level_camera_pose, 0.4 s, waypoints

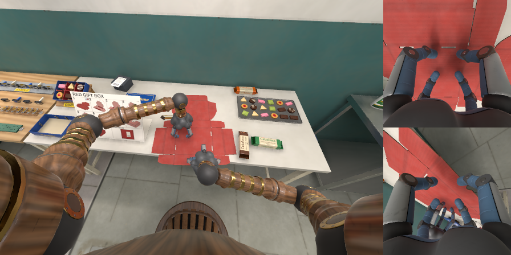R 63 773 319, 2 83 55, -100 1 2, 70, tips 0 -45 179, 45 0 179, 0 44 179, -44 0 179. L -59 802 524, 0 100 0, -69 0 72, 70, tips 0 45 179, 45 0 179, 0 -45 179, -45 0 179. Base. Head 5 55. Camera 1683, 0 82 57, 100 0 0
R516693330502583555400501502070t500500500i500500500m500500500r500500500 L485700381500600500431500572070t500500500i500500500m500500500r500500500 B500500500 E500500

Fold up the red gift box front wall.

R516697328502583555400501502070m500500501r500500501 L485702379501600501431500572070i501500500 B500499500
